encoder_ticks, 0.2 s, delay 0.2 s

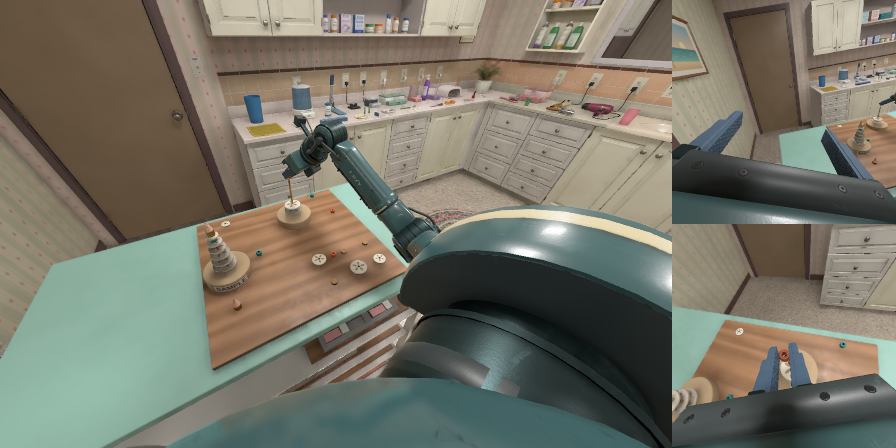R joints 40 38 -7 91 -135 77 -2, 628 -371 1051, 74 13 -66, 18 -98 0, 15. L joints -3 58 69 136 -84 72 -14, 338 367 1315, 93 -35 -7, -35 -86 -38, 110. Torso joints 424. Base. Head -43 40. Camera 91 -58 1362, 56 -52 -64, -68 -73 0
2503,2483,1966,3081,511,2928,2022,15,2017,2708,2832,3595,1090,2870,1894,110,424,0,0,2048,1558,2503

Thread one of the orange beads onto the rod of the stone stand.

2490,2477,1961,3070,505,2903,2016,12,2017,2708,2832,3595,1090,2870,1894,110,424,0,0,2048,1558,2503
